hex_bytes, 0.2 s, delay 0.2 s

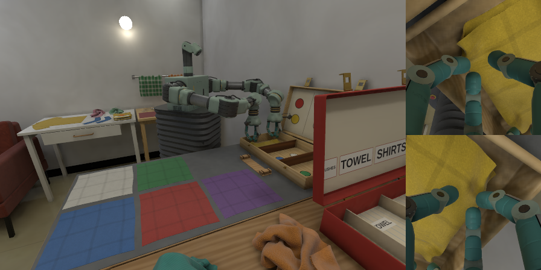R 300 428 1086, 3 100 -7, -35 7 93, 18, tips 0 -26 147, 10 6 147, -11 6 147. L 453 427 1143, 3 100 -7, 35 -7 -93, 17, tips 0 26 147, 10 -6 147, -10 -6 147. Base. Camera 484, -1 34 94, 100 3 0

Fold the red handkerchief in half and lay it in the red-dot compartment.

82E7D270B800800800E0B8008008008008008008008008007C8822707800800800E15800800800800800800800800800800800800
